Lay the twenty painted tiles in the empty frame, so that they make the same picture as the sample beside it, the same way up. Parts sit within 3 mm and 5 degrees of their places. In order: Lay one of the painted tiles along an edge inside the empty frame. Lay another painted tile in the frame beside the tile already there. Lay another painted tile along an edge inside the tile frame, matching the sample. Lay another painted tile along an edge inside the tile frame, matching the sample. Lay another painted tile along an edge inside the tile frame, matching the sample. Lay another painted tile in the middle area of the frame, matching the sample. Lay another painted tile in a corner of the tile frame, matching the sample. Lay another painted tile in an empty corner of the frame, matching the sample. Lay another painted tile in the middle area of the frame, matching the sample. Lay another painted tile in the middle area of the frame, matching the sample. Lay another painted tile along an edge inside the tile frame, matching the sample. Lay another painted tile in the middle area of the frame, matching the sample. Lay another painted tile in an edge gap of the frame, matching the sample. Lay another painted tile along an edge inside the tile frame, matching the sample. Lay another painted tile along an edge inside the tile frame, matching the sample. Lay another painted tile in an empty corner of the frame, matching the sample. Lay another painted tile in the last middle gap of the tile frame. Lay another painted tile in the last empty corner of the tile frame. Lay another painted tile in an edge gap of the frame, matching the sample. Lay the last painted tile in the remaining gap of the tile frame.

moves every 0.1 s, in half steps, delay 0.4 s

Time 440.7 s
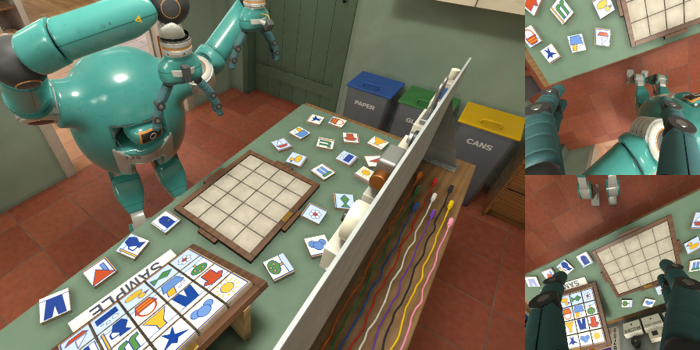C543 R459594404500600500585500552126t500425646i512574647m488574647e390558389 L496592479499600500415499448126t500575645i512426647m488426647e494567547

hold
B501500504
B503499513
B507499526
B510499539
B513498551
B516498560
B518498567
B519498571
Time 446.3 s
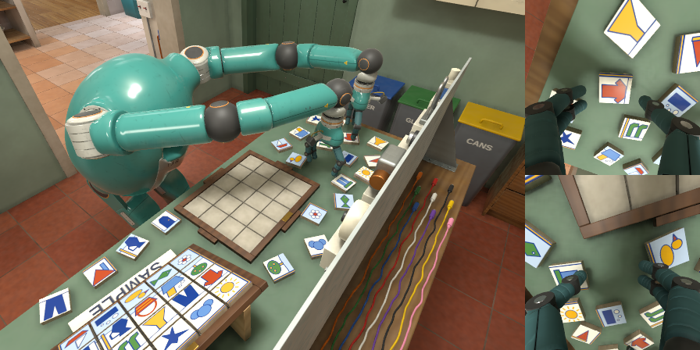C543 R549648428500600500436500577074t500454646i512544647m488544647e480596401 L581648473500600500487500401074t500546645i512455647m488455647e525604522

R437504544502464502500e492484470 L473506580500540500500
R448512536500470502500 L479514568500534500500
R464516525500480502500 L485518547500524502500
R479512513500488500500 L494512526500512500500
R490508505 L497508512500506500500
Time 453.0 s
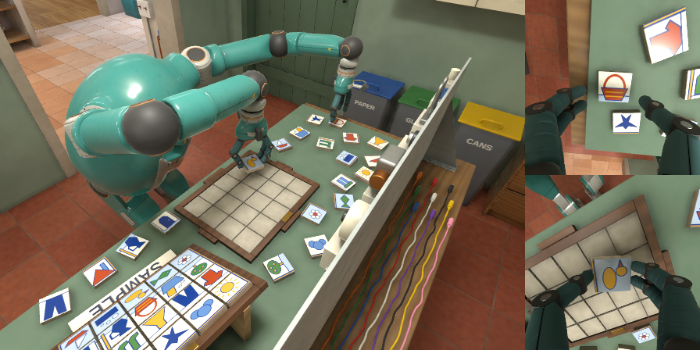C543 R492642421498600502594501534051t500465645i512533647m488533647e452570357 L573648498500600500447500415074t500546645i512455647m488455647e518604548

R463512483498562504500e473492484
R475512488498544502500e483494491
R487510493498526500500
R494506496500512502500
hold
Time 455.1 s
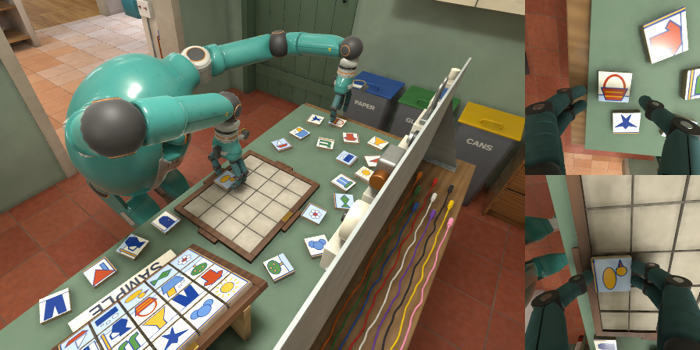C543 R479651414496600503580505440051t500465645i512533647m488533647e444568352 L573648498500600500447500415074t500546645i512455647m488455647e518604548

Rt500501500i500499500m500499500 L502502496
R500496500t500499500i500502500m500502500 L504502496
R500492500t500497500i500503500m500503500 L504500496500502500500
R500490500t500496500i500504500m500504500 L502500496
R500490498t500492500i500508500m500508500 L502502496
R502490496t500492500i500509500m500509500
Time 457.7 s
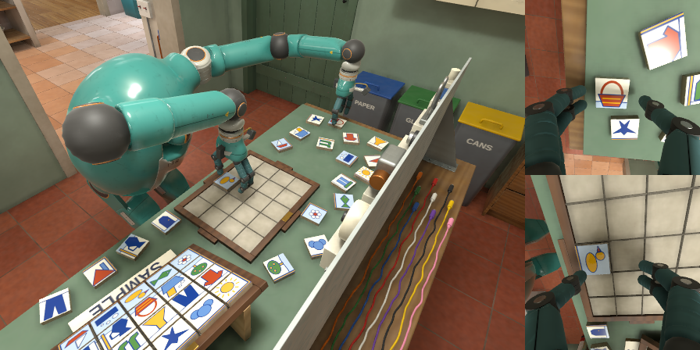C543 R482644405497600503577504436073t500454646i512545647m488545647e438568348 L574650496500600500446500416074t500546645i512455647m488455647e519605546

R505496490500502500500
R505498492
R505498492500502500500e494494500 L500502500
R512496475500504500500 L500504500
R533492434498512498500 L500506500
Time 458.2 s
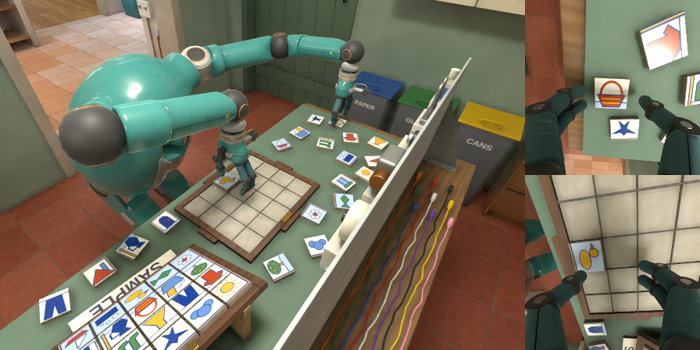C543 R484644403497600502576504435073t500454646i512545647m488545647e438568347 L574651496500600500446500416074t500546645i512455647m488455647e519605546

R498500504500500500500 L500500500
hold
hold
R500500500
hold
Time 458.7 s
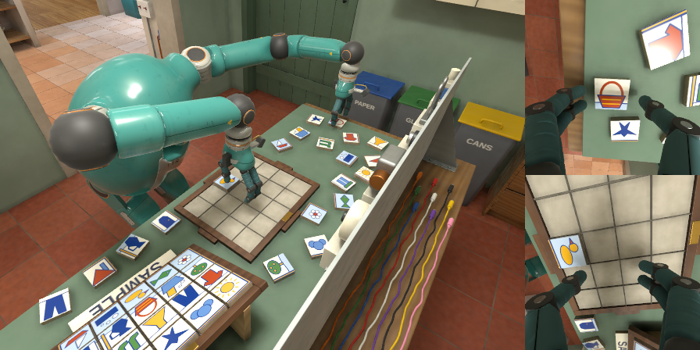C543 R486643397497600503574504433074t500454646i512545647m488545647e436569346 L574651496500600500446500416074t500546645i512455647m488455647e519605546

hold
hold
L502504500
L502508498500502500500
L500512498
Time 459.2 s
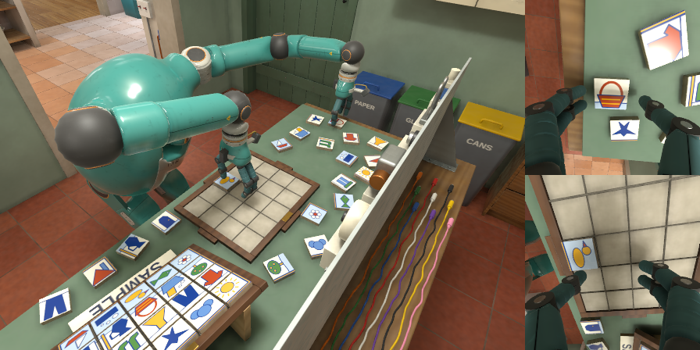C543 R485643400497600502575504434074t500454646i512545647m488545647e437568347 L574651496500600500446500416074t500546645i512455647m488455647e519605546

L500512500
L500512500
L500512500
L500510500
L500508500
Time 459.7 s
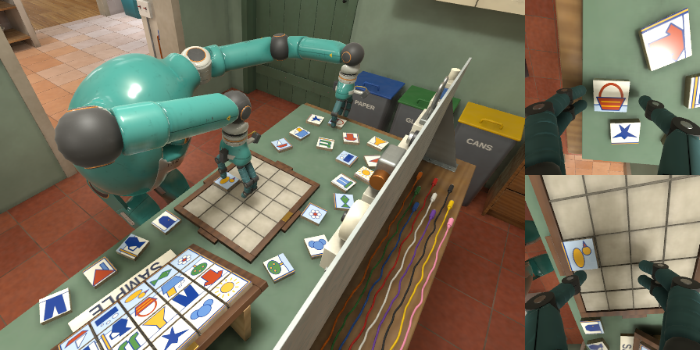C543 R485643400497600502575504434074t500454646i512545647m488545647e437568347 L574653496500600500446500416074t500546645i512455647m488455647e519606546

L500506500
L500504500
L500504500
L500504500
L500504500
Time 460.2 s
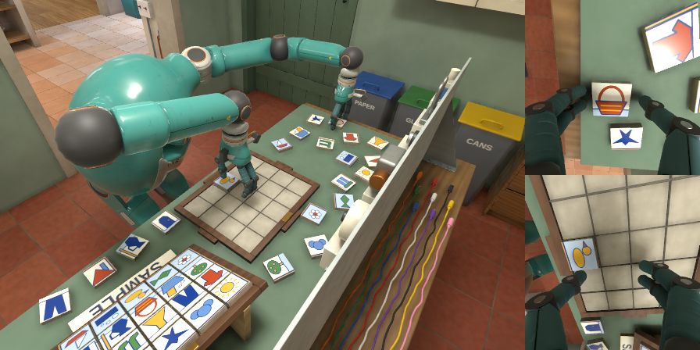C543 R485643400497600502575504434074t500454646i512545647m488545647e437568347 L574656496500600500446500416074t500546645i512455647m488455647e519607546

L500500500
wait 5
R507498487500502500500 L500498500t500495500i500505500m500505500
R514498471500506500500 L500498500500498500500
R526498446498510500500 L500498500t500495500i500505500m500505500
R537496421498514498500 Lt500495500i500505500m500505500
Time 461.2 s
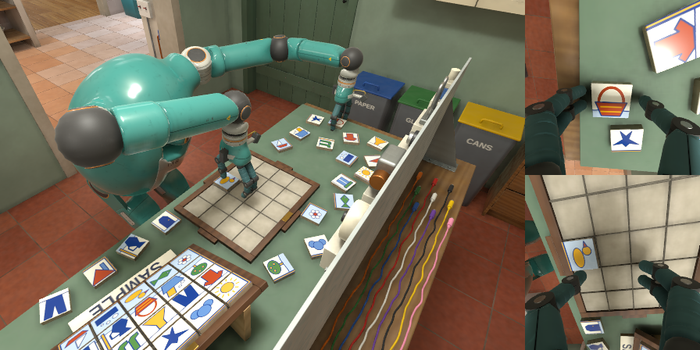C543 R485643400497600502575504434074t500454646i512545647m488545647e437568347 L574656496500600500446500416074t500546645i512455647m488455647e519607546

R547496400498516498500 Lt500495500i500505500m500505500
R556500386498520498500e489516485 Lt500495500i500505500m500505500
R558508380498522498500e499518490 Lt500495500i500505500m500505500
R558512382498520498500e505522492 L500500500t500495500i500505500m500505500
R554518388498520498500e516526495 Lt500495500i500505500m500505500
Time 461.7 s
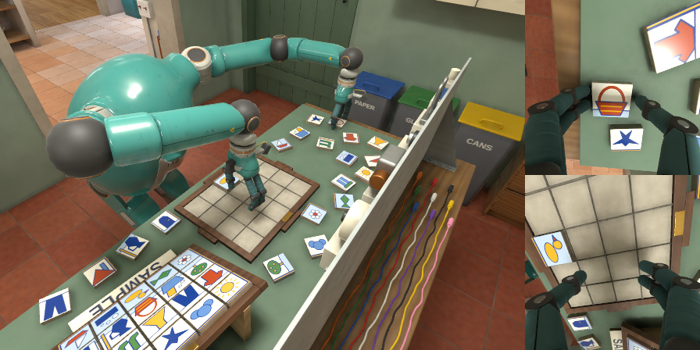C543 R493642383497600502568503426074t500454646i512545647m488545647e433572342 L574656496500600500446500416060t500539645i512462647m488462647e519607546

R551520396496518496500e522522500 Lt500499500i500501500m500501500
R539522421496514496500 Lt500495499i500503499m500503499
R526520446498510498500 L500498500t500492499i500506499m500506499
R516514469 L500488500
R509508487 L498478498t500492499i500506499m500506499
